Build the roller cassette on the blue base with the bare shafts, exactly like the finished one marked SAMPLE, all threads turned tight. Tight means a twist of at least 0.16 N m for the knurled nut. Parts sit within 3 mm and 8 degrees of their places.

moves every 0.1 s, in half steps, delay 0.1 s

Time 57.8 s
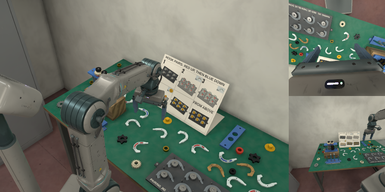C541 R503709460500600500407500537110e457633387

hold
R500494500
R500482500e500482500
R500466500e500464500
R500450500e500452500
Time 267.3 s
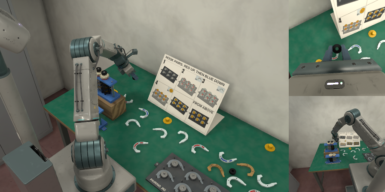C541 R481738564544587524547501412027e438639478

R424416416
R424418416500498500500
R418424417500498500500
R409432417497496499500
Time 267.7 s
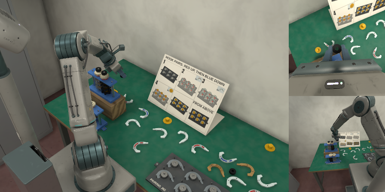C541 R468724550543587525549501413027e434628463

R397454424497496499500
R386480433497496499500
R377514446500496500500
R374542462500496500500e453506494
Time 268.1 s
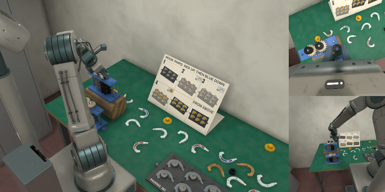C541 R447716535543587526551500414027e432620446

R381568478498496501500
R387580489
R400582496500498500500
R414576497500496500500
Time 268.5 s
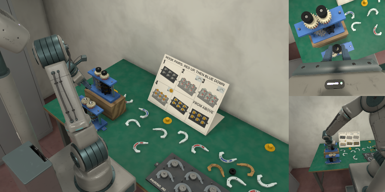C541 R424729531542587526553500415027e422623448

R442562498
R470544498
R490522499
hold
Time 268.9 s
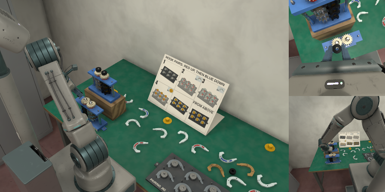C541 R413741531542587527555500416027e411630454

R500500500
R500500500
hold
R509500504
R524502514
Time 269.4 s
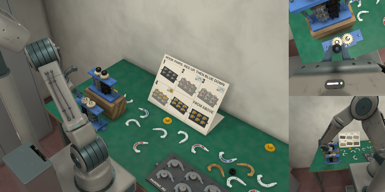C541 R413741531541587527555500416027e412630454

R532506521
R527512517
R516516509
R505520502
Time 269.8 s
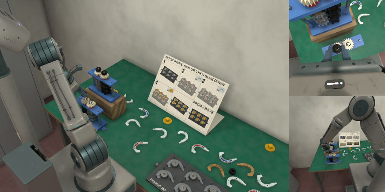C541 R418743534541587527554500416027e413631457

R501522502
R500522500
R500516500
R500508500
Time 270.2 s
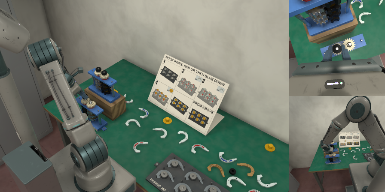C541 R419747535542587527555500416027e411633459

R500502500
hold
hold
R500502500500500500510
R500502500500500500508
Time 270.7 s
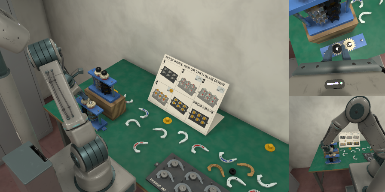C541 R419748534542587527555500416027e411633459

hold
hold
R500500500493500508500
R500502500484500525500
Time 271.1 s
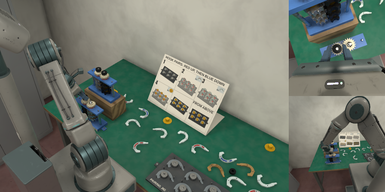C541 R418748534540588526555500416035e412633460

R502502499476500536500
R502504499473500542500e583492530
R496504497473500542500
R495504498473500542500
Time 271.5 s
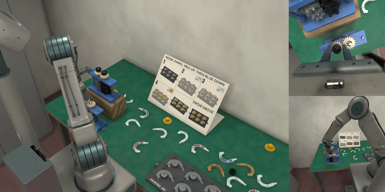C541 R419749534519597512554500416035e423632464

R497502499478500535489
hold
R497500499497500506500
hold
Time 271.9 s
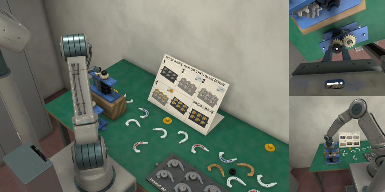C541 R418749534501600500555500416028e435633469

R498500501498500501495
hold
hold
R498500501500526500500
